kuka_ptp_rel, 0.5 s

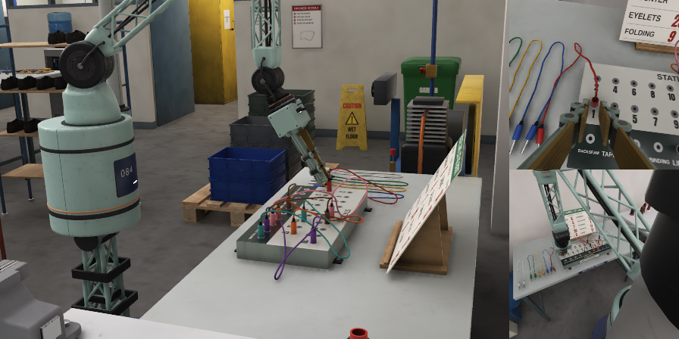R joints -20 48 133 19 -29 1, 715 186 101, 49 0 -87, 0 -100 -1, 21. Torso joints 235. Base. Camera 1190 -1620 633, -35 90 -26, 94 35 -4

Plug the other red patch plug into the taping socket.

PTP_REL {A1 3.98, A2 -8.05, A3 -9.35, A4 -4.64, A5 32.72, A6 5.30}
